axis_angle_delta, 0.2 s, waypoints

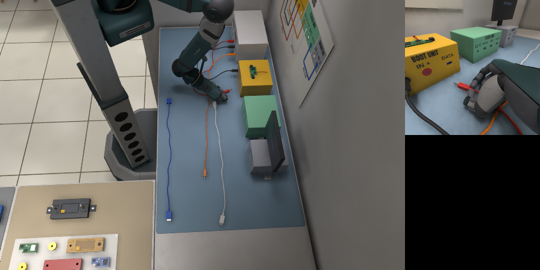R 334 -275 -3, 65 -1 -76, -2 -100 0, 0, tips 18 35 106, 19 56 108, 7 44 67. Base. Camera -171 -873 1076, 26 39 -88, 85 -53 1

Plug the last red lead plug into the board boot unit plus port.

position: 0.2 0.3 0.4; rotation: 0.87 -0.22 -0.44 2.3; gripper: 0.1; thumb: 0.2 1.6 -1.0; index: 0.3 -1.5 -1.0; middle: 0.0 0.0 -0.3
base: 0.0 0.0 0.0
